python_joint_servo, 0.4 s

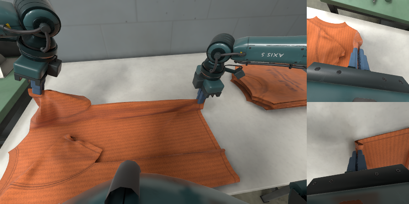R joints 103 53 -110 107 -89 76 -37, 462 -244 877, 8 0 -100, -100 0 -8, 3. L joints 113 39 -107 103 -91 108 -35, 463 262 995, 6 49 -87, 100 -6 4, 5. Torso joints 330. Base. Head -9 46. Camera 109 -12 1259, 69 -10 -72, -15 -99 0
right.servo_j([1.794, 0.920, -1.920, 1.863, -1.555, 1.322, -0.647])
right.gripper.move(0.003)
left.servo_j([1.979, 0.684, -1.870, 1.793, -1.590, 1.883, -0.606])
left.gripper.move(0.005)
torso.move(0.330)
base.move(0.000, 0.000, 0.000)
head.move(-0.150, 0.800)

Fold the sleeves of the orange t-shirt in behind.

right.servo_j([1.797, 0.939, -1.925, 1.899, -1.571, 1.318, -0.627])
right.gripper.move(0.000)
left.servo_j([2.033, 0.700, -1.923, 1.877, -1.540, 1.873, -0.509])
left.gripper.move(0.004)
head.move(-0.148, 0.802)
